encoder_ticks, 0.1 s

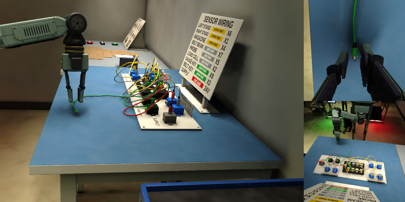R joints 78 110 -75 97 -77 103 -79, 669 -250 58, 3 -16 -99, 98 19 0, 20. Torso joints 521. Base. Camera 715 -1257 397, 21 92 -32, 98 -19 9
2940,3295,1190,3156,1167,3218,1144,20,521,0,0,2048

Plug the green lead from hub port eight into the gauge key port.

2942,3293,1189,3161,1162,3215,1134,20,521,0,0,2048
